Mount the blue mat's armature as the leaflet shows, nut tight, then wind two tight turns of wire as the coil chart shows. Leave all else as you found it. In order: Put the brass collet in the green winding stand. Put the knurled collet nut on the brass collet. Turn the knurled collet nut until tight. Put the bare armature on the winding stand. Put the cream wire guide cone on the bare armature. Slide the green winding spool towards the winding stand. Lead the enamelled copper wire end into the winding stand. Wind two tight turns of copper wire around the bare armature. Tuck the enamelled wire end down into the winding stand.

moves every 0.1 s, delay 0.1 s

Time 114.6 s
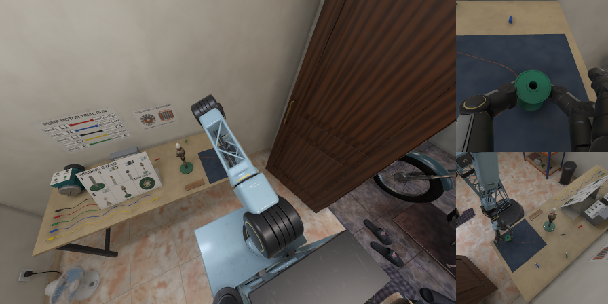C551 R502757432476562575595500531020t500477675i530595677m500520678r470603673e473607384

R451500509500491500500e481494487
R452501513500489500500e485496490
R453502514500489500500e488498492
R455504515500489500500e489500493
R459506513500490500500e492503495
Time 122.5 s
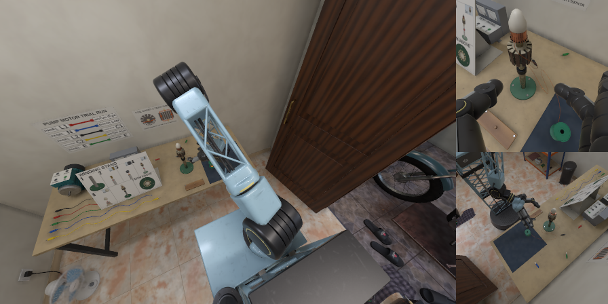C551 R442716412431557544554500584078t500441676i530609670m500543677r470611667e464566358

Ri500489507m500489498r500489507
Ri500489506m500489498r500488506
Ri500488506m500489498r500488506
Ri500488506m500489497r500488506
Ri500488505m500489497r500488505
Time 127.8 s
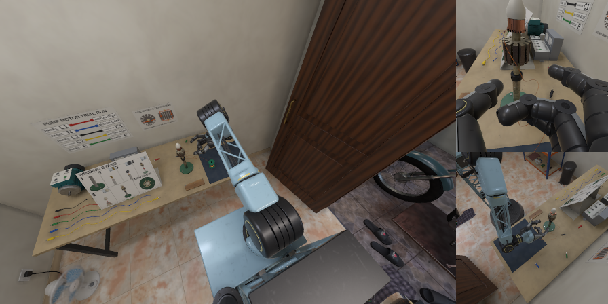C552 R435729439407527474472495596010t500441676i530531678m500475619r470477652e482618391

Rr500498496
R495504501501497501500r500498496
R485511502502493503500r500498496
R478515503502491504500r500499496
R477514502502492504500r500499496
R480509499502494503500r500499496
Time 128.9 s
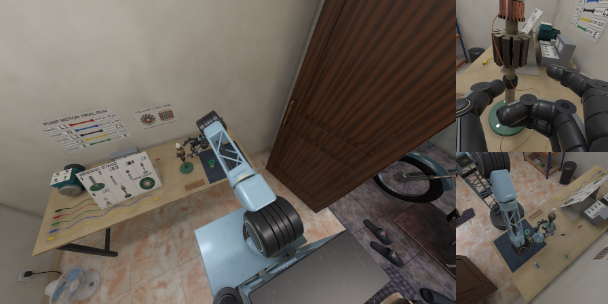C551 R419736437410523462459490591006t500445675i530531678m500475619r470474640e478632390

R488500495t500499499r500500496
R494500497r500499496
Rt500500499r500500496
Rt500501499r500500496
Rr500500496
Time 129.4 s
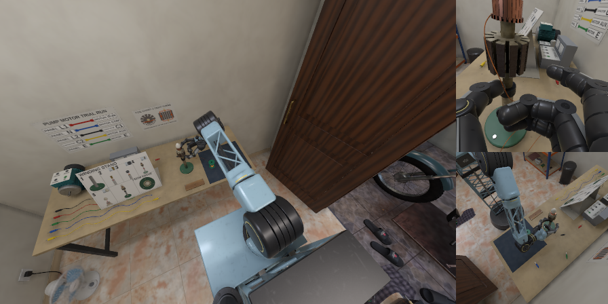C552 R415737435410523462459490591007t500445673i530531678m500475619r470474633e476631389

Rt500505500r500500496
Rt500518500r500500496
Rr500500496
Rt500518500r500500496
Rt500517498r500500496
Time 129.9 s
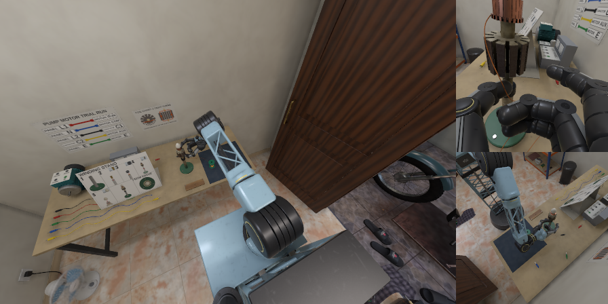C552 R415737435410523462459490591000t500461673i530531678m500475619r470474627e476631389

Rt500517498r500500496
Rt500517497r500500496
Rt500517496r500501496
Rt500516496
Rt500512496r500501497
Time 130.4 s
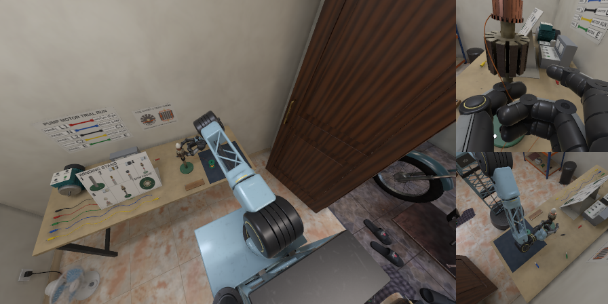C552 R415737435410523462459490591000t500484669i530531678m500475619r470474621e476631389

Rt500509496
hold
Rt500504497
hold
hold
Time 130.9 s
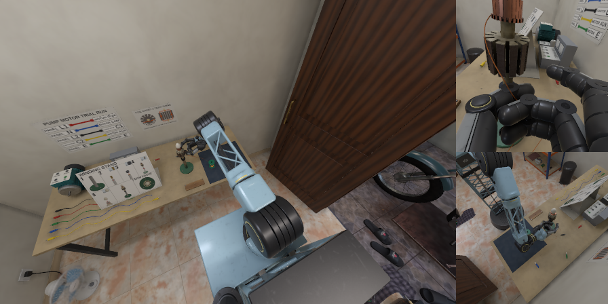C552 R415737435410523462459490591000t500492665i530531678m500475619r470475619e476631389

Rt500515493
Rt500515492
Rt500515492
Rt500512493
Rt500510493
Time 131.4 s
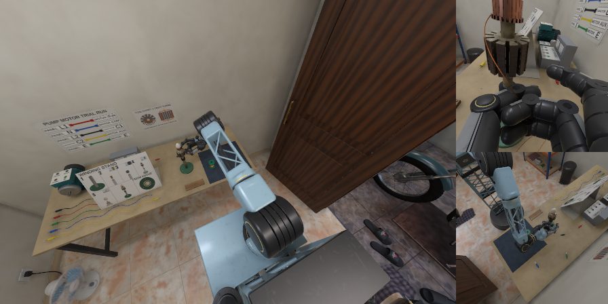C552 R415737435410523462459490591000t500502660i530531678m500478620r470475619e476631389

hold
hold
hold
hold
R507498502509503495500
R513496504518507491500
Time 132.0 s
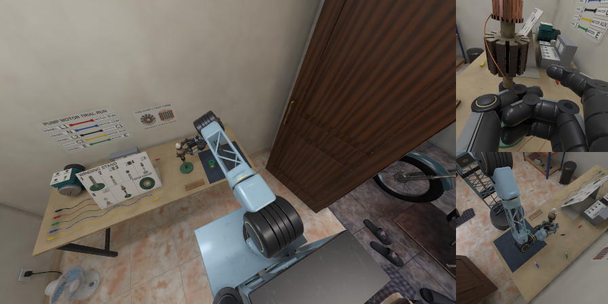C552 R416737435410527465461486591000t500504659i530531678m500478619r470475619e475628388

R513492502521508489500
R511495499521508489500
R510495500521508488500
R511495501521507488500e475462474
R512494501522507488500e474467472
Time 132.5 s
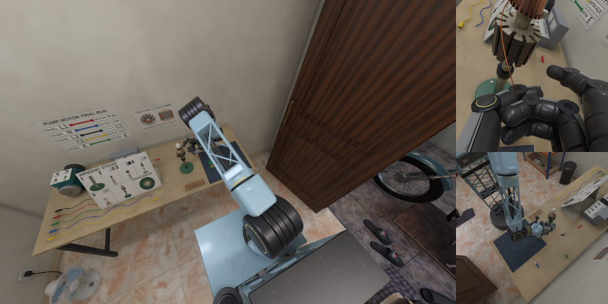C551 R422734437415552494469458585000t500504658i530531678m500478619r470475619e464604378

R511496501520507489500
R507498500512505493500
hold
R500501501501501499500
hold
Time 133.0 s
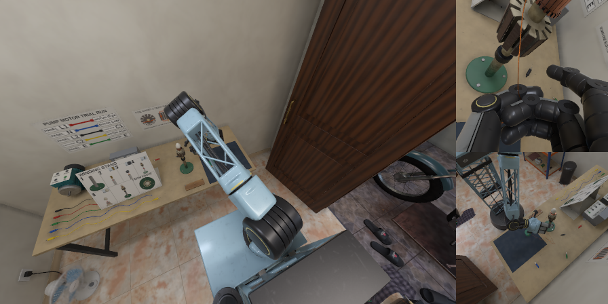C552 R426733438420560511469445578000t500504658i530531678m500478619r470475619e458596370

hold
hold
hold
hold
hold
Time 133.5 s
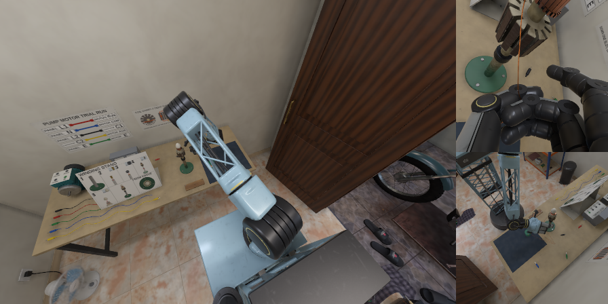C552 R426733438421560511470445578000t500504658i530531678m500479619r470475619e458596370

hold
hold
R500499499505495499500
R500499498511491498500
R499499498514490498500
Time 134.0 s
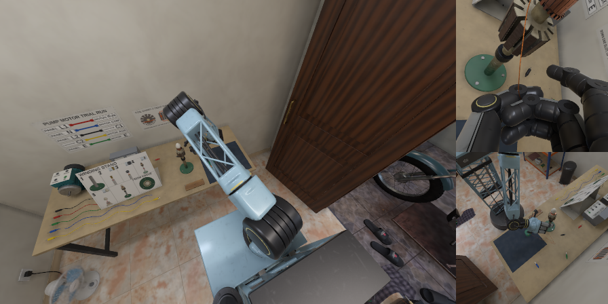C552 R426733438421560510464440571000t500504658i530531678m500479619r470475619e457597369

R499499498514490498500
R499499498513490498500
R499499498512491498500
R499499499508494499500
hold
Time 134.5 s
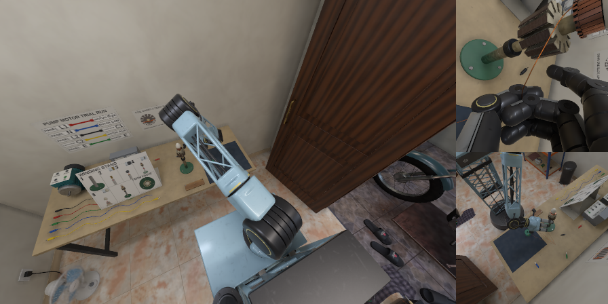C551 R425733437421560511452428549000t500504658i530531678m500479619r470475619e454598367

hold
hold
R500500500
hold
hold
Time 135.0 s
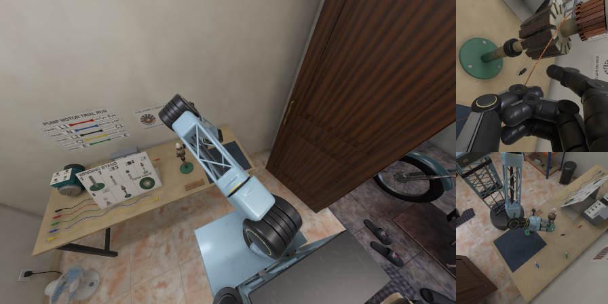C551 R425733437421560511452427549000t500504658i530531678m500479619r470475619e454598367

hold
hold
hold
hold
Rt500503499i500496500
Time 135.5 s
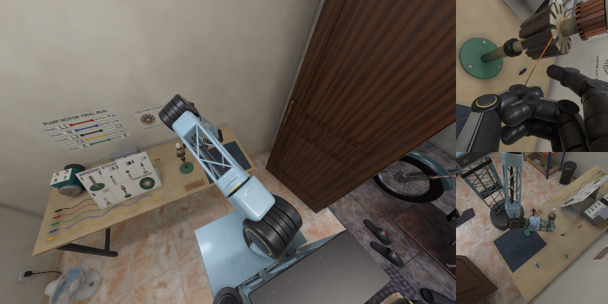C552 R425733437421560511452427549000t500504658i530531678m500479619r470475619e454598367

Rt500507496i500491499
Ri500489497
Ri500489497
Ri500489496
Ri500489496
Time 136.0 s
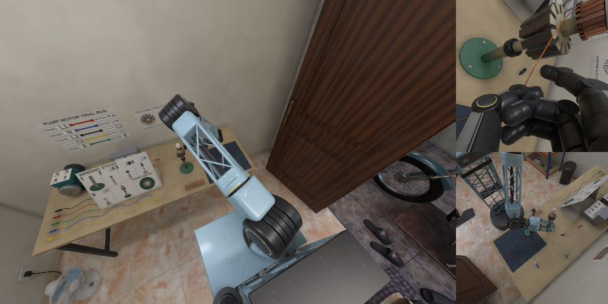C552 R425733437421560511452427549000t500504658i530518675m500479619r470475619e454598367

Ri500489496
Ri500490495
Ri500490495
Ri500490495
Ri500490494
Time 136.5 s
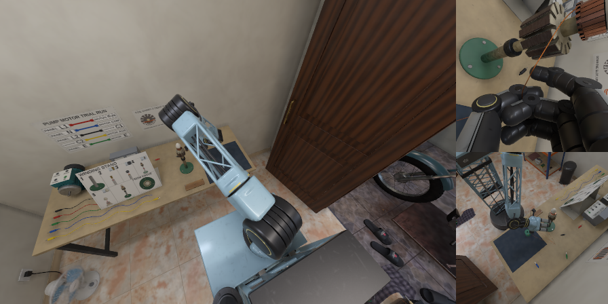C552 R425733437421560511452427549000t500504658i530502668m500479619r470475619e454598367

Ri500491494
Ri500491494
Ri500491494
Ri500491493
Ri500492493
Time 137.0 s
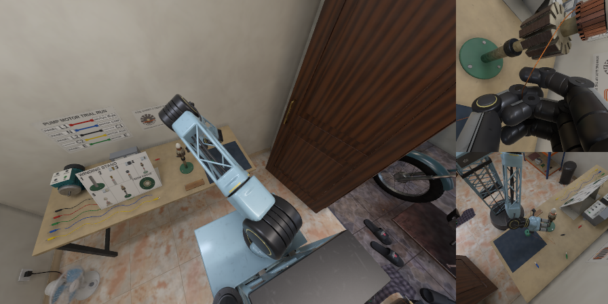C552 R425733437421560511452427549000t500504658i530489659m500479619r470475619e454598367

Ri500492493
Ri500492493
Ri500492492
hold
Ri500497495
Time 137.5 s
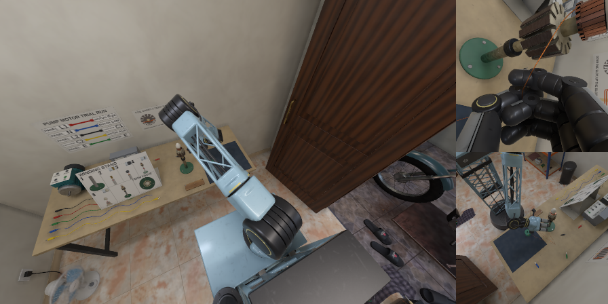C552 R425733437421560511452427549000t500504658i530477648m500479619r470475619e454598367

Ri500498496
Ri500499496
Rt500507495i500499496
Rt500506495i500499496
Ri500499496
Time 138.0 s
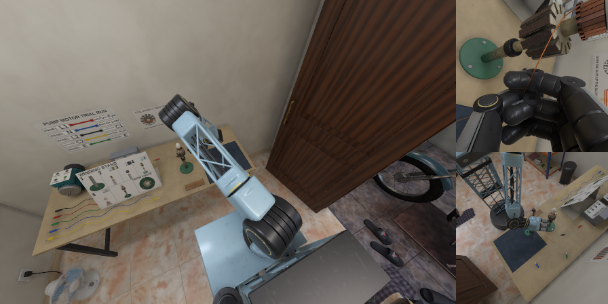C552 R425733437421560511452427549000t500504658i530475642m500479620r470475619e454598367

Ri500499496
Rt500506495i500499496
Ri500500496
Rt500507494i500500496
Rt500507495i500500496
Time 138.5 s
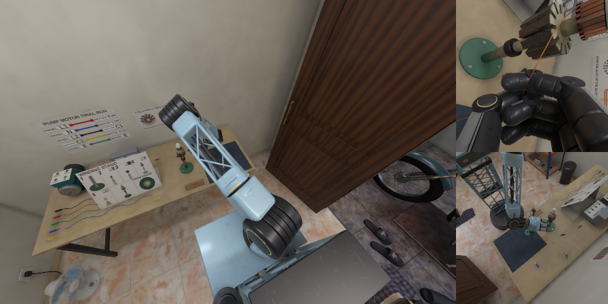C552 R425733437421560511452427549000t500505657i530475636m500479620r470475619e454598367

Ri500500496
Rt500506496i500500496
Rt500506497i500500496
Ri500500496
Rt500507495i500500496
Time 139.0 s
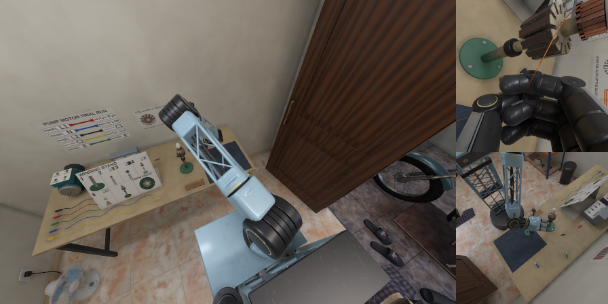C552 R425733437421560511452427549000t500504657i530475631m500479620r470475619e454598367

Rt500506495i500500496
Ri500500496
Rt500506495i500500496
Ri500500496
Rt500507495
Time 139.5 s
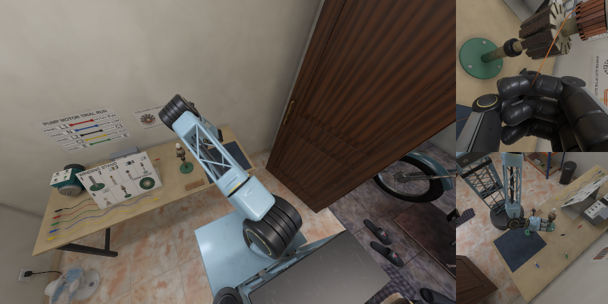C552 R425733437421560511452427549000t500505657i530475625m500479620r470475619e454598367

hold
Rt500506496
Rt500506497
hold
hold
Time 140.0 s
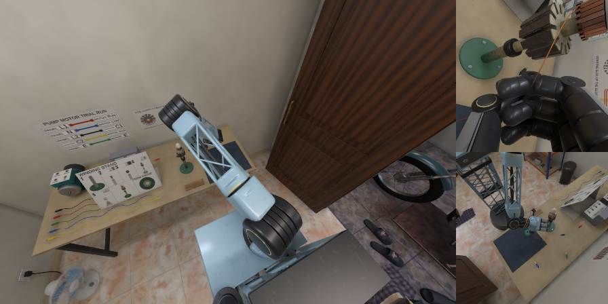C552 R425733437421560511452427549000t500505657i530475624m500479619r470475619e454598367

R504503495492509500500
R510508486480523501500e502490498
R513510480477529502500e501485495
R511509478482527503500e500486494
R507507479487524504500
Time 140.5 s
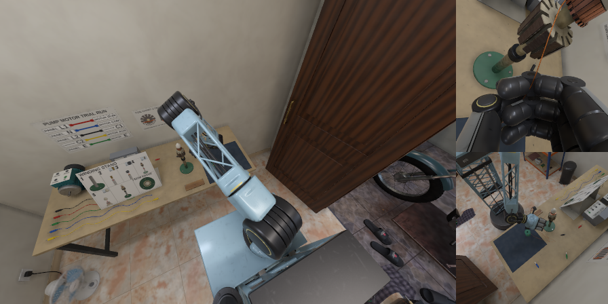C551 R430736430425562522478445581000t500505658i530475624m500479620r470475619e454592366

R504507478489523504500
R501507478490523504500
R498507478490523505500e494492491
R496507479490523506500e492495490
R494507480490523506500e491496489
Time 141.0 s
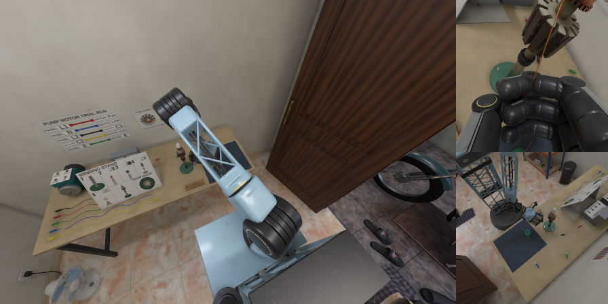C551 R430740419433562541520463591000t500505658i530475624m500479620r470475619e452588362

R491507480491523506500e490495488
R488506482492524507500e487498486
R487509484493523506500
R488512485494520506500
R490519487495514505500
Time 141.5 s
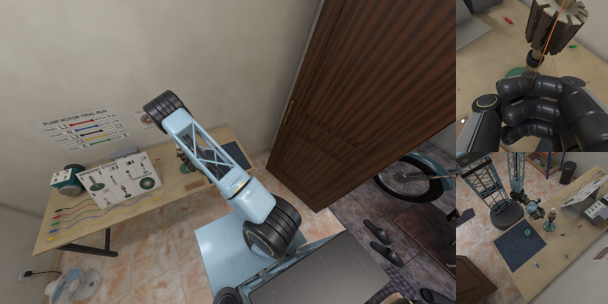C551 R424745410446563556560481578000t500505658i530475624m500479620r470475619e447588356

R493526490497509504500
R495531491498506503500e488530501
R494532491499504502500e488532501
R494530496500503501500e490531501
R495529505501501499500e491530501
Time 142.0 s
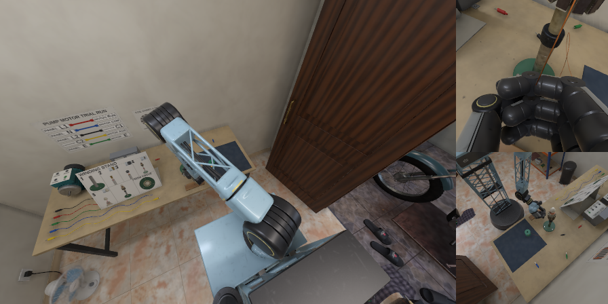C551 R421759406450563560569487571000t500505658i530475624m500479619r470475619e442602356

R496526513503500497500e491527499
R495522519504499495500e492523498
R495517520502499494500e494516497
R497508513501499496500
hold
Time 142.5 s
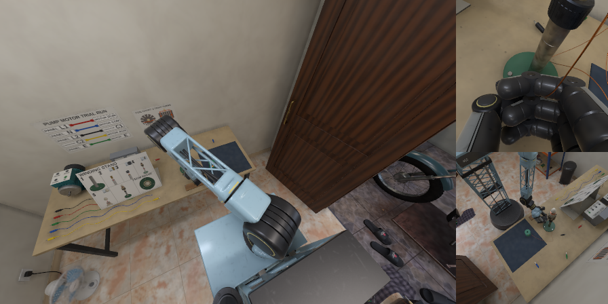C552 R419770414454564562568480571000t500505658i530475623m500479619r470475619e438612355

hold
R500500500
R499502503500500499500
R497503508499500497500
R495504511498500496500
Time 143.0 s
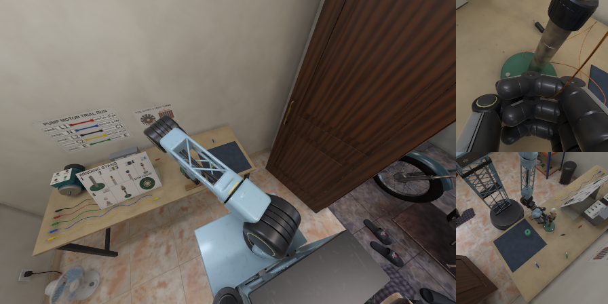C551 R418771415456565562567478571000t500505658i530475623m500479619r470475619e438612355

R494504510498501498500
R494503508499502500500
hold
hold
hold
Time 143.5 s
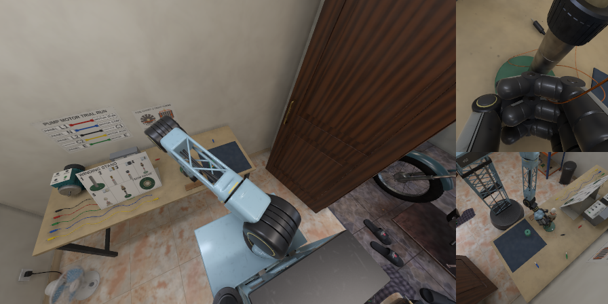C551 R416772418458567561568479570000t500505658i530475623m500479619r470475619e438613356

hold
hold
R506497489498499506500
R511494478496498512500e518498520
R515491474496497515500e521499523
R513489473496497515500e521500522
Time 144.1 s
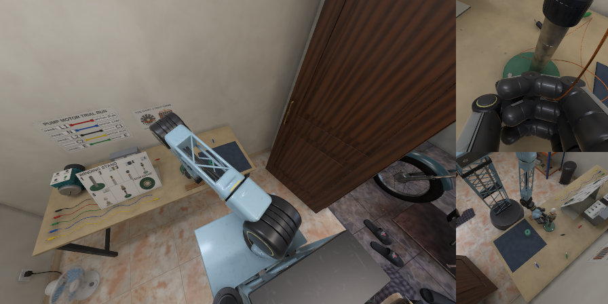C552 R419770411448563557568491572000t500505658i530475623m500479619r470475619e444612362

R510486475496499512500
R509483477496501509500
R508480479496502506500
R507478480496503505500
R506476481496504504500e506478499
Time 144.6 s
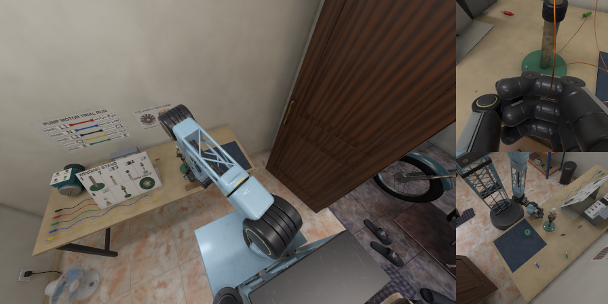C552 R424760399440559555571507570000t500505658i530475623m500479619r470475619e450605367

R506478482496503504500e503479497
R503486489e503487499
R501496496499501501500
hold
hold
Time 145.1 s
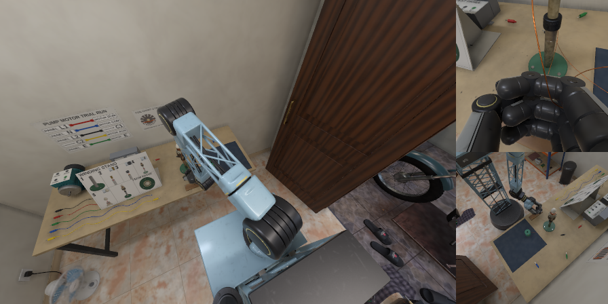C552 R426754394440559554573512567000t500505658i530475623m500479619r470475619e452599366

hold
hold
hold
hold
hold
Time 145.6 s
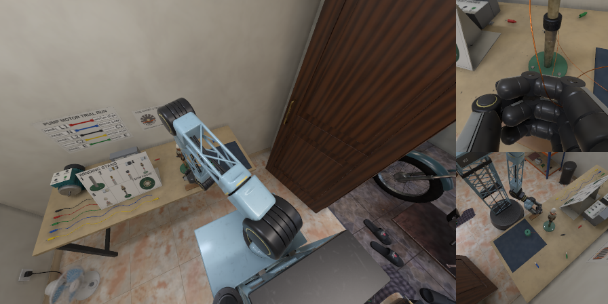C551 R426754394440559554573512567000t500505658i530475623m500479619r470475619e452599366

hold
hold
hold
hold
hold
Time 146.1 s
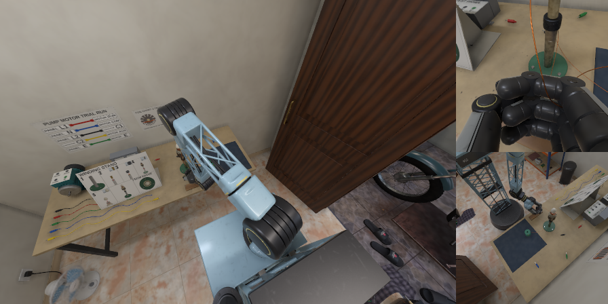C552 R426754394440559554573512567000t500505658i530475623m500479619r470475619e452599366

hold
hold
Rt500489507i500503507
Rt500490505i500504508
Rt500486508i500504508
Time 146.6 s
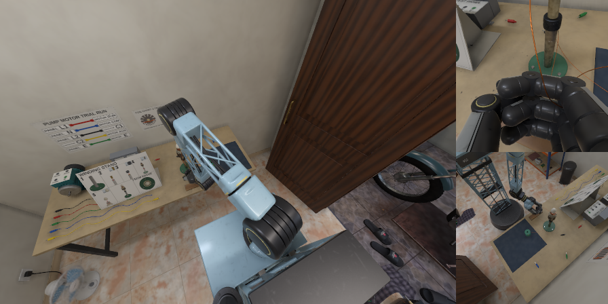C552 R426754394440559554573512567000t500498662i530477628m500477619r470475619e452599366

Rt500487506i500505508
Rt500488505i500505507
Rt500489503i500504507
Rt500490502i500503505
Rt500490501i500501504
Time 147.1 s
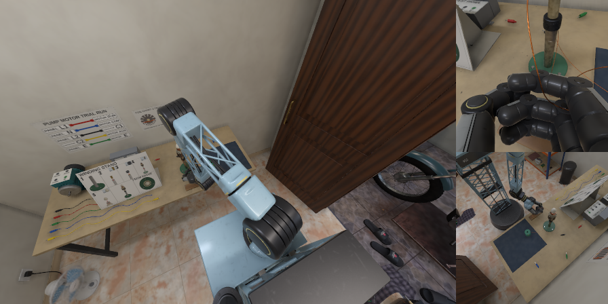C552 R426754394440559554573512567000t500483668i530483638m500475619r470475619e452599366

Rt500490501i500501504
Rt500490501i500501504
Rt500490501i500501504
Rt500490500i500501504
Rt500490500i500500503
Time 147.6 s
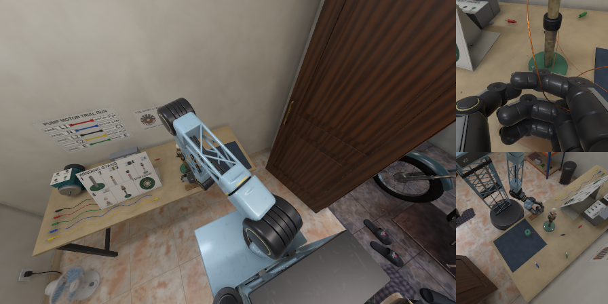C552 R426754394440559554573512567000t500469670i530484644m500475619r470475619e452599366

Rt500490500i500507507
Rt500490500i500507507
Rt500491500i500507507
Ri500508507
Ri500508506
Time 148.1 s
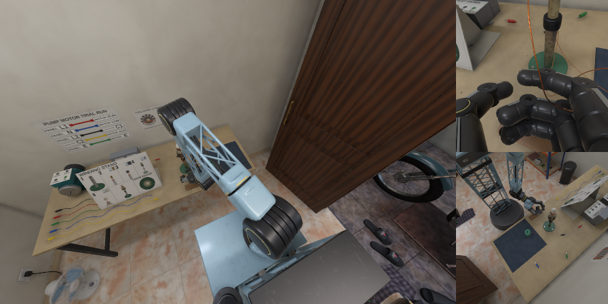C552 R426754394440559554573512567000t500456669i530492653m500475619r470475619e452599366

Ri500508506
Ri500509506
Ri500509506
Ri500509506
Ri500509505
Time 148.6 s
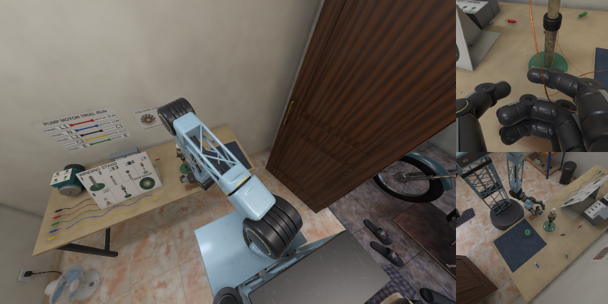C552 R426754394440559554573512567000t500455669i530505662m500475619r470475619e452599366

Ri500510505
Ri500510505
Ri500509504
R501499499i500507504
R506495495i500506503
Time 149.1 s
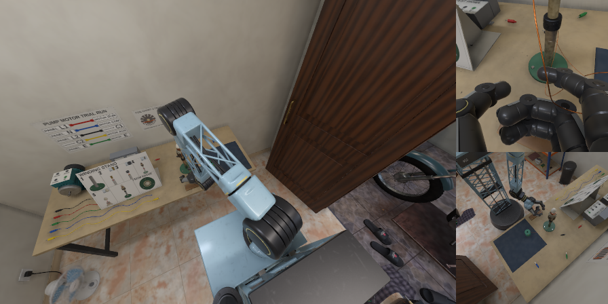C552 R426754394440559554573512567000t500455669i530518669m500475619r470475619e452599366

R512490491i500504503
R514487490i500504503
R513487491
R510486495501499499500i500503502
R508484499502497498500i500503502e501485494
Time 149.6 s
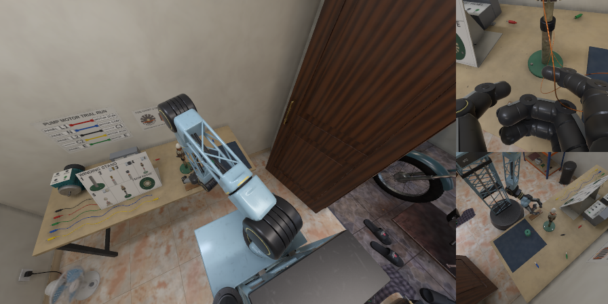C552 R432747389440559554573511568000t500455669i530523673m500475619r470475619e454594366

R504482505504496496500i500503502
R500480510506495495500i500503502
R497479514506494494500i500503502
R497478516507493494500i500503502
R497477515507493494500i500503502e499477485
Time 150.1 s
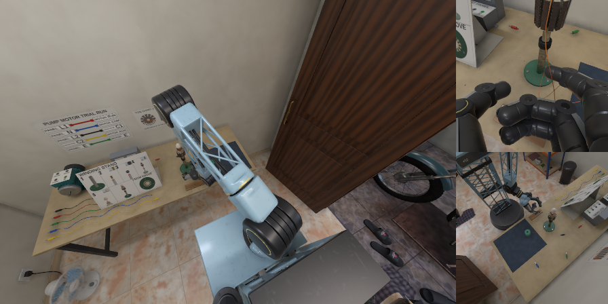C552 R432737395440559554565497576000t500455669i530528676m500475619r470475619e454582360

R497479514506494494500i500503502
R497487509504497496500
hold
R500500500500500500500
hold
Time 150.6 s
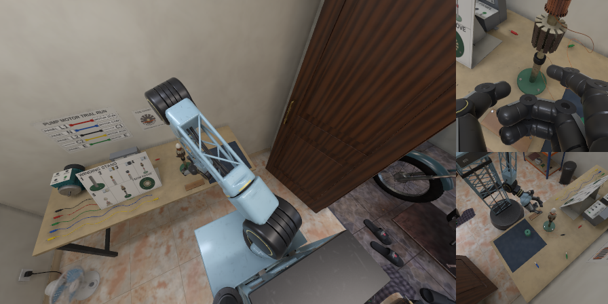C552 R431731399440559554561489579000t500455669i530531678m500475619r470475619e454576356

hold
hold
hold
hold
hold
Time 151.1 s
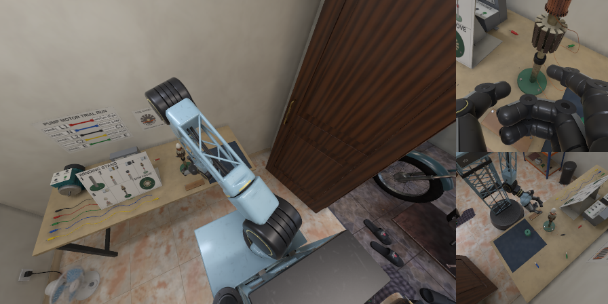C551 R431731399440559554561489579000t500455669i530531678m500475619r470475619e454576356

hold
hold
hold
hold
hold
